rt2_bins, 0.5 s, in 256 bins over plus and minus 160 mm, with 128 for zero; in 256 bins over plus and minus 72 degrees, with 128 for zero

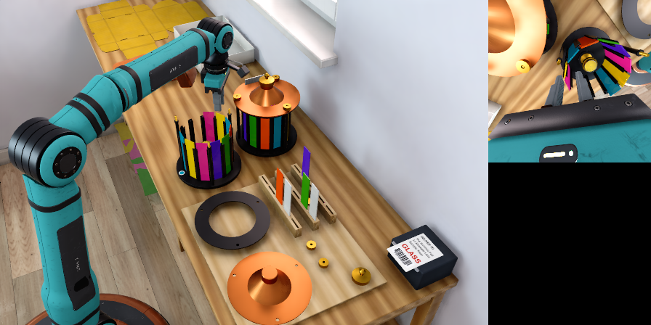R 664 234 211, 0 0 -100, -71 -70 0, 24. Camera 84 -806 1072, 39 62 -68, 83 -56 -3

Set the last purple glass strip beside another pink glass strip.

0 171 35 123 128 128 85 199
